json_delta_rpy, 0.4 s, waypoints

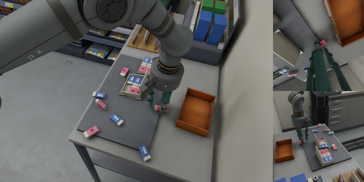R 541 -369 895, 0 1 -100, 17 -99 -1, 44. Camera 122 -396 1483, 60 17 -78, 31 -95 4

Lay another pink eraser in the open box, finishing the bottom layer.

{"arm": {"position": {"x": -0.6, "y": -1.0, "z": -9.5}, "rotation": {"roll": -0.3, "pitch": 0.0, "yaw": -0.8}}}
